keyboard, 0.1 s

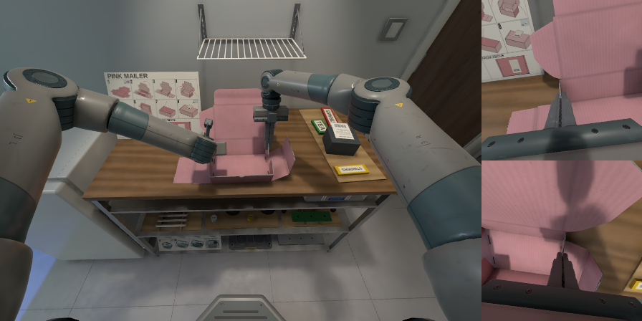R 115 536 579, 1 97 -24, 100 0 5, 2. L -120 551 580, -4 68 73, 100 0 5, 2. Base. Head 0 47. Camera 606, 0 73 68, 100 0 0

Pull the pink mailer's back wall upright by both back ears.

R> x2 L> x2
